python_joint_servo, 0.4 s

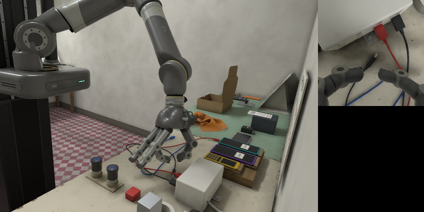R joints -49 54 -46 113 -123 -33 -66, 584 33 800, 15 -22 -96, -67 -74 7, 23, tips 0 -25 158, 30 123 158, 0 22 160, -30 125 157. Torso joints 753. Camera 751 -535 1146, -36 89 -28, 92 39 7
arm.servo_j([-0.853, 0.937, -0.810, 1.967, -2.145, -0.571, -1.154])
arm.gripper.move(0.023)
arm.move_thumb(0.000, -0.025, 0.158)
arm.move_index(0.030, 0.123, 0.158)
arm.move_middle(0.000, 0.022, 0.160)
arm.move_ring(-0.030, 0.125, 0.157)
torso.move(0.753)

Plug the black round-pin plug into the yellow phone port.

arm.servo_j([-0.804, 0.989, -0.762, 1.938, -2.114, -0.533, -1.180])
arm.gripper.move(0.024)
arm.move_thumb(0.000, -0.024, 0.158)
arm.move_index(0.030, 0.125, 0.157)
